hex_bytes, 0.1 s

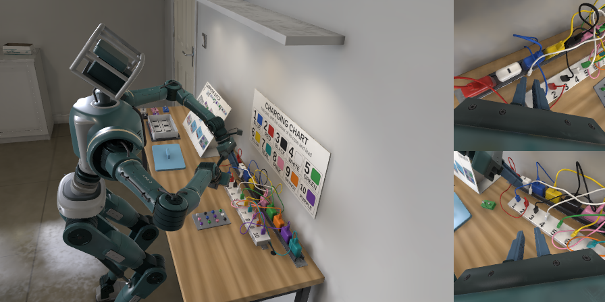R 30 799 1174, 26 68 69, 93 0 -36, 21. L 94 836 1373, 48 83 -28, -37 -10 -92, 14. Base. Camera 910, 3 49 87, 100 -6 0

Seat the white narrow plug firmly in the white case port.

800800800800800800CE9806801825800800800E00800800800
